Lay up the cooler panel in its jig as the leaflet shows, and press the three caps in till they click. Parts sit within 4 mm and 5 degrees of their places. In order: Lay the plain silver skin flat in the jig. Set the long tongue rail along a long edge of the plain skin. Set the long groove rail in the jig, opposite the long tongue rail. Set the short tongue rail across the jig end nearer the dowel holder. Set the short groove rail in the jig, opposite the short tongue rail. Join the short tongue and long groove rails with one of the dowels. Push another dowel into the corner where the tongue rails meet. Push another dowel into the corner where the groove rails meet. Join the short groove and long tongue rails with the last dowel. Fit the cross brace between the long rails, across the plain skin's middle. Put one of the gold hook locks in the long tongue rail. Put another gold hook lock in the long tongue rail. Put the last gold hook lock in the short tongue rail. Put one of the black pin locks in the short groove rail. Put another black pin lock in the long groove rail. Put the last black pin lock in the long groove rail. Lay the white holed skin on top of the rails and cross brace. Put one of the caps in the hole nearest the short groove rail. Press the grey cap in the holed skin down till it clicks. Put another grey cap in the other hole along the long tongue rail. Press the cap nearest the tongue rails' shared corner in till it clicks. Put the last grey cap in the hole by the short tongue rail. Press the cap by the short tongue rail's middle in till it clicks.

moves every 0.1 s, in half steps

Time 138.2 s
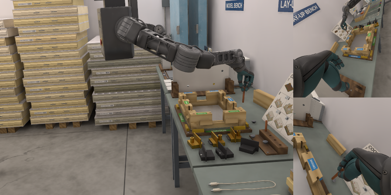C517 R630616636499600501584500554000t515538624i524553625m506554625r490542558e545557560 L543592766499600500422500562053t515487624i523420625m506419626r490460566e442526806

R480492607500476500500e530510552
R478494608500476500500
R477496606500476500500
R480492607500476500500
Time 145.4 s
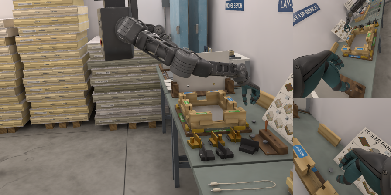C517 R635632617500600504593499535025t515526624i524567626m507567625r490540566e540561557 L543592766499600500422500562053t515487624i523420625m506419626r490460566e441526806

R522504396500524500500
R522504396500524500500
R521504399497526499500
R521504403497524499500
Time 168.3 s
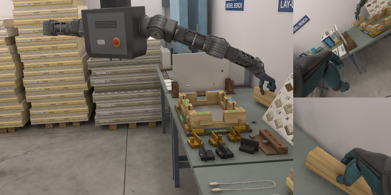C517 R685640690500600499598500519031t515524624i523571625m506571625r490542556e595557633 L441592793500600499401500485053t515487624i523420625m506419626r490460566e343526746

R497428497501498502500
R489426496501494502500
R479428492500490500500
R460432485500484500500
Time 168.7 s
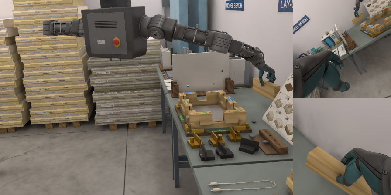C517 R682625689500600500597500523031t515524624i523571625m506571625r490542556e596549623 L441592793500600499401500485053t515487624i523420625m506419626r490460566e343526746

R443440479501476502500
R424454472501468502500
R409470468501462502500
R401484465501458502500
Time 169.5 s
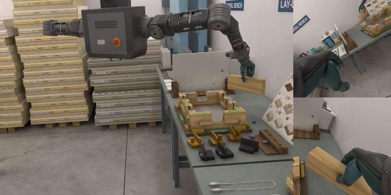C517 R645614675500600500571500570031t515524624i523571625m506571625r490542556e586515595 L441592793500600499401500485053t515487624i523420625m506419626r490460566e343526746

R401498465501458502500
R411498467501462502500
R422498471500466500500e477462488
R423498473500468500500e466492463
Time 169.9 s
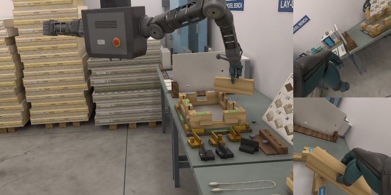C517 R625613668500600499548501587031t515524624i523571625m506571625r490542556e580502592 L441592793500600499401500485053t515487624i523420625m506419626r490460566e343526746

R414498473500464500500
R406500469499460503500
R400498467499458503500
R400498467501458502500
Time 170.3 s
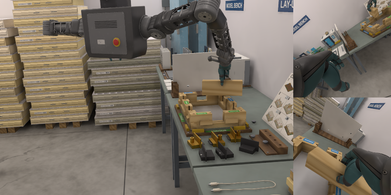C517 R605613661499600499522501598031t515524624i523571625m506571625r490542556e569506579 L441592793500600499401500485053t515487624i523420625m506419626r490460566e343526746

R403498468500460500500
R416502474500464500500
R448510481501476502500
R478516490501488502500
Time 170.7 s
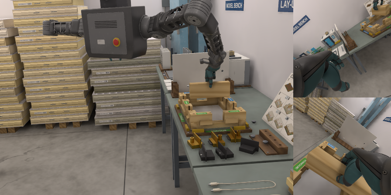C517 R588614656499600500497500600031t515524624i523571625m506571625r490542556e559509571 L441592793500600499401500485053t515487624i523420625m506419626r490460566e343526746

R494512496
R497508497498498501500
hold
hold
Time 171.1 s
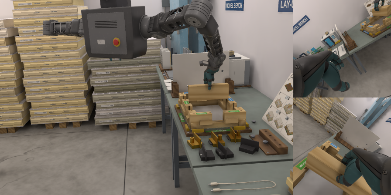C517 R586616655499600500495500600031t515524624i523571625m506571625r490542556e559510571 L441592793500600499401500485053t515487624i523420625m506419626r490460566e343526746

R502500499
R500500500
R500498500
hold
hold
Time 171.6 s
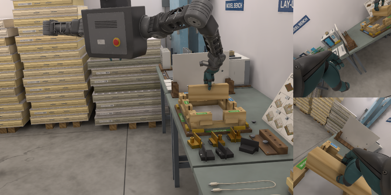C517 R586616655499600500495500600031t515524624i523571625m506571625r490542556e559510571 L441592793500600499401500485053t515487624i523420625m506419626r490460566e343526746

R501504497502500499500
R502512495504498498500
R502514495
R502512499
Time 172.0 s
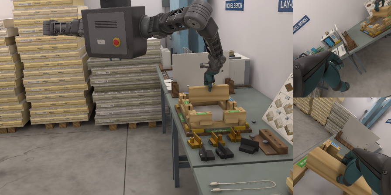C517 R587619654499600501494499600031t515524624i523571625m506571625r490542556e559513570 L441592793500600499401500485053t515487624i523420625m506419626r490460566e343526746

R501510502
R500508500
R499504498
R500502500
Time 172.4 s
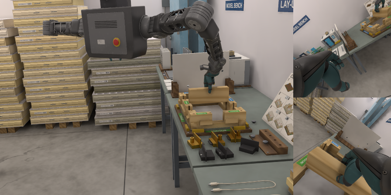C517 R587621654499600501494499600031t515524624i523571625m506571625r490542556e560514571 L441592793500600499401500485053t515487624i523420625m506419626r490460566e343526746

hold
hold
hold
R500508500
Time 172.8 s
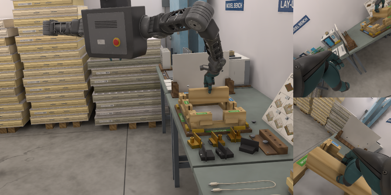C517 R587621654499600501494499600031t515524624i523571625m506571625r490542556e560514571 L441592793500600499401500485053t515487624i523420625m506419626r490460566e343526746

R500520500
R500530500
R502538499
R502544499
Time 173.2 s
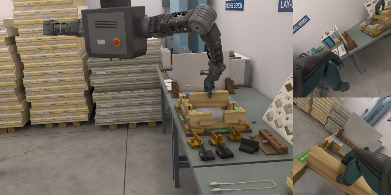C517 R587629654499600501494499600031t515524624i523571625m506571625r490542556e564518572 L441592793500600499401500485053t515487624i523420625m506419626r490460566e343526746

R500544500
R500544500
R501542497
R499530498
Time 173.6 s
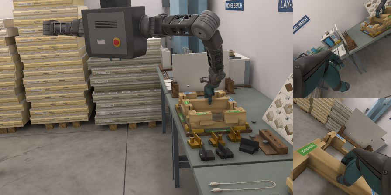C517 R587639654499600502494498600031t515524624i523571625m506571625r490542556e568524574 L441592793500600499401500485053t515487624i523420625m506419626r490460566e343526746

R500518500
R502510499
R502506499
hold
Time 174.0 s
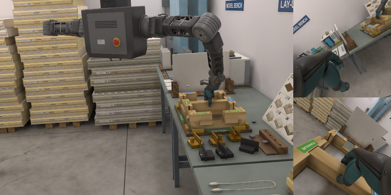C517 R587641654499600502494498600031t515524624i523571625m506571625r490542556e569526575 L441592793500600499401500485053t515487624i523420625m506419626r490460566e343526746

R500502500t502531489i499484496m500486495r500501500
Rt500511498i500495499m500495499r500501500
Rt500499500i500501500m500501500r500499500
Rt500497500i500503500m500503500r500499500
Rt500496500i500505500m500505500
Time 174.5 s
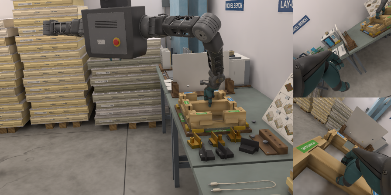C517 R587641654499600502494498600037t515521624i523574625m506574625r490542556e569527575 L441592793500600499401500485053t515487624i523420625m506419626r490460566e343526746

Rt500489500i500511500m500511500r500499504
Rt500491500i500508500m500508500r500499505
Rt500495500i500503500m500503500r500499505
Rr500499506
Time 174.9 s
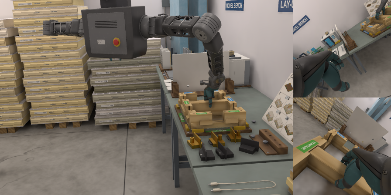C517 R587641654499600502494498600054t515513624i523581625m506581625r490541561e569527575 L441592793500600499401500485053t515487624i523420625m506419626r490460566e343526746

hold
hold
R500482500
R500460500r500500501
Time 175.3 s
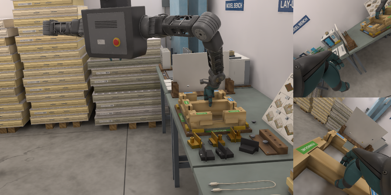C517 R587639654499600502494498600053t515513624i523581625m506581625r490540565e568526575 L441592793500600499401500485053t515487624i523420625m506419626r490460566e343526746

R500434500501500502500
R500416500
R500408500e458444479
R500410500e457448482
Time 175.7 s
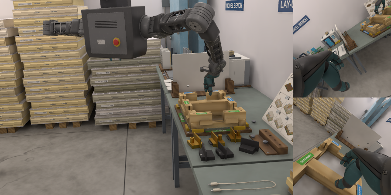C517 R587620654499600502494498600053t515513624i523581625m506581625r490540566e561515571 L441592793500600499401500485053t515487624i523420625m506419626r490460566e343526746

R500426500e464462487
R500450500
R501474502
hold
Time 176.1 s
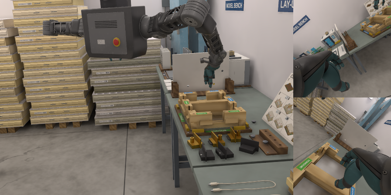C517 R587611654499600501494499600053t515513624i523581625m506581625r490540566e555509569 L441592793500600499401500485053t515487624i523420625m506419626r490460566e343526746

hold
hold
R500496500 L500496500
R500482500e499484498 L500482500e500482500
R500466500e500464500 L500464500e500462500
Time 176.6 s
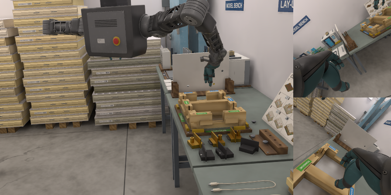C517 R587608654499600502494498600053t515513624i523581625m506581625r490540566e555508569 L441589793500600499401500485053t515487624i523420625m506419626r490460566e343525746

R500456500e497456499 L500454500e500456500
R500456500e495460498 L500458500e499462498
R500462500e497464499 L500462500e500466500
R500476500e505470502 L500478500e501470502
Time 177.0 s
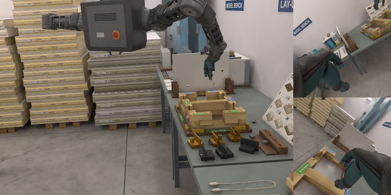C517 R587600654499600502494498600053t515513624i523581625m506581625r490540566e554499569 L441580793500600499401500485053t515487624i523420625m506419626r490460566e343516745

hold
hold
hold
hold
R500500500
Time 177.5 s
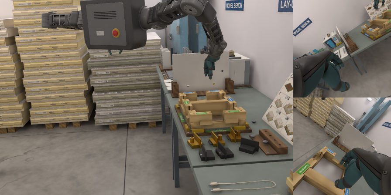C517 R587599654499600502494498600053t515513624i523581625m506581625r490540566e555498569 L441580793500600499401500485053t515487624i523420625m506419626r490460566e343514746

B500500497
B499500490
B499501480
B499502469
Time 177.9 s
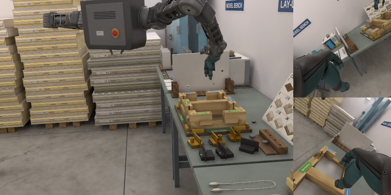C517 R586599650499600501497498600053t515513624i523581625m506581625r490540566e552498566 L445580793500600499401500488053t515487624i523420625m506419626r490460566e345514749

B498503459
B498503450
B498503441
B497503434
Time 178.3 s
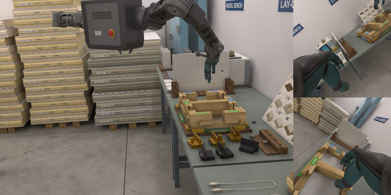C517 R582599635499600502509498600053t515513624i523581625m506581625r490540566e535498554 L460580795500600499400500500053t515487624i523420625m506419626r490460566e358514765

B496504429
B496504425
B495504422
B495504421
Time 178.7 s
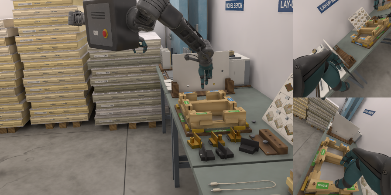C517 R569599605500600502534498594053t515513624i523581625m506581625r490540566e506498539 L490580790499600499403500525053t515487624i523420625m506419626r490460566e381514785

B495504421
B495503423
B495502426
B496502431
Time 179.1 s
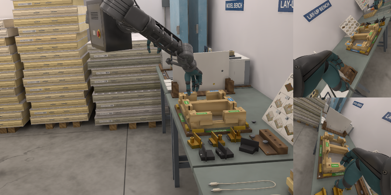C517 R553599583500600502552498585053t515513624i523581625m506581625r490540566e473498531 L513580780499600499410500544053t515487624i523420625m506419626r490460566e409514799

B496502437
B496501444
B497500452
B498500462
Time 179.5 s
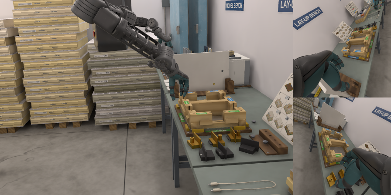C517 R533599565500600502568498573053t515513624i523581625m506581625r490540566e449498529 L534580766499600500421499561053t515487624i523420625m506419626r490460566e431514805

B498501472
B499501482
hold
hold
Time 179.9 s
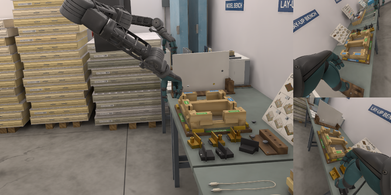C517 R526599560500600502573498569053t515513624i523581625m506581625r490540566e440498530 L539580761499600500425500566053t515487624i523420625m506419626r490460566e439514806

hold
hold
hold
R516508493500502500500t500499500i501501500m500501500
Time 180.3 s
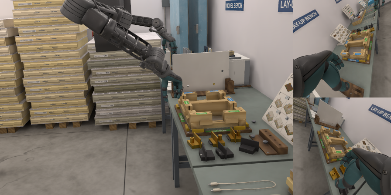C517 R527599561500600502572498569053t515513624i523581625m506581625r490540566e441498530 L539580761499600500425500566053t515487624i523420625m506419626r490460566e439514806

R537516484497506499500
R561526471497510497500
R578534464497512497500
R587540459494514496500
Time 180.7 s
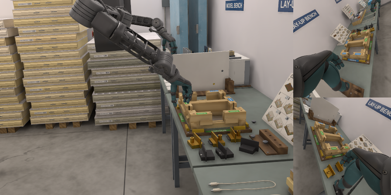C517 R539605555502600500577499564054t515512624i524582625m506581625r490540566e452502525 L539580761499600500425500566053t515487624i523420625m506419626r490460566e439514806

R589540459494514496500
R591542458494514496500
R590542460494516496500
R576548473492518497500
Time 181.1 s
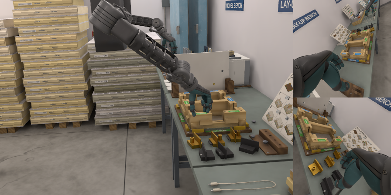C517 R558614546503600496583499555054t515512624i524582625m506581625r490540566e470509522 L539580761499600500425500566053t515487624i523420625m506419626r490460566e439514806

R562554488492518497500
R543550499492516497500
R519534509494512496500
R498524516497508497500
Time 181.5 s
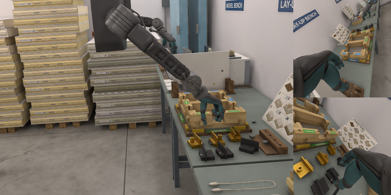C517 R568624545504599491589500545054t515512624i524582625m506581625r490540566e482514522 L539580761499600500425500566053t515487624i523420625m506419626r490460566e439514806

R492520517497506499500
R493520518497506499500
R494520520497508499500
R493520518497508499500
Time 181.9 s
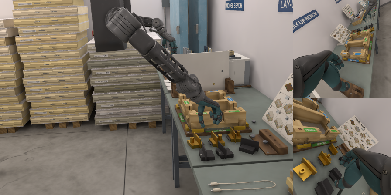C517 R566629549505599488591500540054t515512624i524582625m506581625r490540566e483517522 L539580761499600500425500566053t515487624i523420625m506419626r490460566e439514806

R493520518497506499500
R483526531496508500500
R471534548496512500500
R464538557495514498500
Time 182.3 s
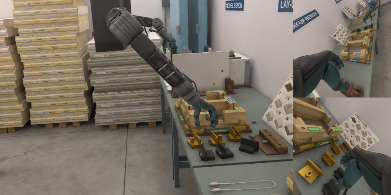C517 R562634556504599485594501534054t515512624i524582625m506581625r490540566e486520523 L539580761499600500425500566053t515487624i523420625m506419626r490460566e439514806

R458544562495516498500
R457546565495516498500
R468540547495510498500
R484530524497504499500
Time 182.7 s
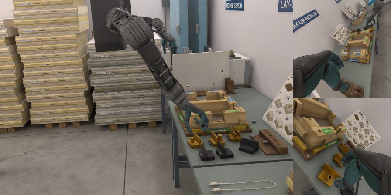C517 R554643568504598481597500524054t515512624i524582625m506581625r490540566e495525525 L539580761499600500425500566053t515487624i523420625m506419626r490460566e439514806

R492520508
R497512503500502500500
R498506501
hold
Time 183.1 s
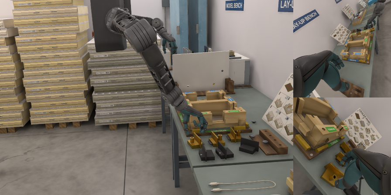C517 R553647569504598481597500523054t515512624i524582625m506581625r490540566e497527526 L539580761499600500425500566053t515487624i523420625m506419626r490460566e439514806

R498502501
hold
hold
hold
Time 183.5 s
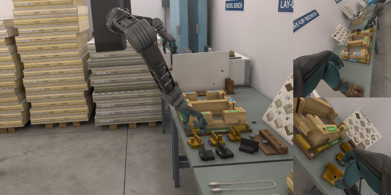C517 R553647570504598481597500523054t515512624i524582625m506581625r490540566e497527526 L539580761499600500425500566053t515487624i523420625m506419626r490460566e439514806

R502516499498500501500
R502534499
R501534502
R498526501t500505500i500495500m500495500
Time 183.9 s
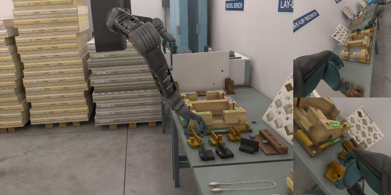C517 R553652570504598480597501523054t515512624i524582625m506581625r490540566e501530528 L539580761499600500425500566053t515487624i523420625m506419626r490460566e439514806

R500518500
R500512500t500501500i500499500m501500500
Rt500506500i499498500m500498500r500500499
R500502500t500499500i499500500m500500501r499500500
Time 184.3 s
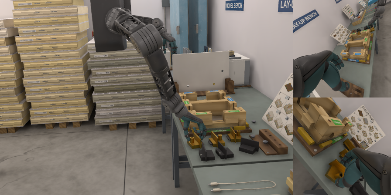C517 R553655570504598480597501523045t515518624i524577625m506578625r490540566e503532529 L539580761499600500425500566053t515487624i523420625m506419626r490460566e439514806

Rt500506500i500496500m500496500r500500499
R502500499t501511498i500493499m500494498r500500497
Rt501520496i499489498m500490497
Rt501517496r500500497
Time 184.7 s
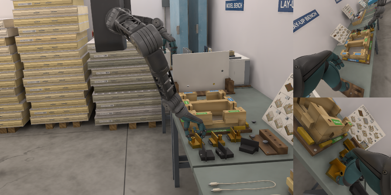C517 R553655569504598480597501523034t516524624i523573625m506573624r490540563e503532529 L539580761499600500425500566053t515487624i523420625m506419626r490460566e439514806

Rt501516496i499490498m500491498r500500497
Rt501513497i500491499m500493499
Rt500510498i500493499m500494499r500500497
Rr500501497
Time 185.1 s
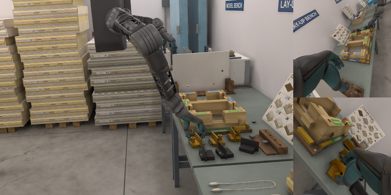C517 R553655569504598480597501523034t516523624i524572625m506572624r490540559e503532529 L539580761499600500425500566053t515487624i523420625m506419626r490460566e439514806

hold
R500498500r500501498
R498488501
R498476501
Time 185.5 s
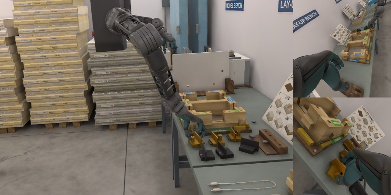C517 R553653570504598480597501523034t515523624i524572625m507572625r490541557e502531529 L539580761499600500425500566053t515487624i523420625m506419626r490460566e439514806

R500464500r500501499
R502452499
R501440502500498500500t501513498i499492499r500501499
R500432504500496500500t501515496m499493498r500501499
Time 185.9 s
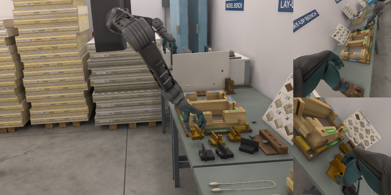C517 R553642570504598480597501524034t515523624i524572625m507572625r490543556e496526526 L539580761499600500425500566053t515487624i523420625m506419626r490460566e439514806

R499428513500490500500t501517496i499490498m499492498
R501428526500480500500
R501434543500466500500t501518496i499488498m500490498
R502442558500454500500t501519495
